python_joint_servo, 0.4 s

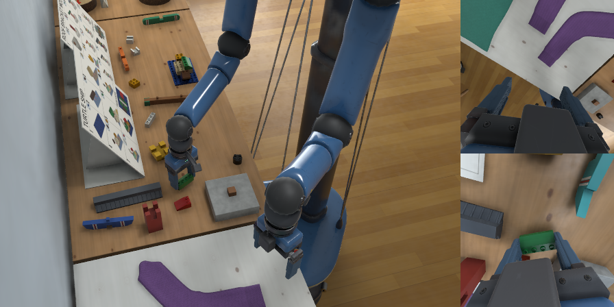R joints -19 8 69 0 -77 103, 447 -91 35, 0 0 -100, -99 -10 0, 62. L joints 22 23 90 0 -112 -22, 528 394 262, 0 0 -100, 0 -100 0, 94. Torso joints 817. Base. Camera 1017 788 1258, -45 -52 -73, -77 64 2
right.servo_j([-0.330, 0.136, 1.209, -0.005, -1.343, 1.801])
right.gripper.move(0.062)
left.servo_j([0.380, 0.395, 1.563, 0.000, -1.958, -0.380])
left.gripper.move(0.094)
torso.move(0.817)
base.move(0.000, 0.000, 0.000)

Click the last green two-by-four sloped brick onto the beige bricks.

right.servo_j([-0.226, 0.003, 1.520, 0.009, -1.531, 1.593])
right.gripper.move(0.052)
left.servo_j([0.379, 0.394, 1.565, -0.001, -1.959, -0.379])
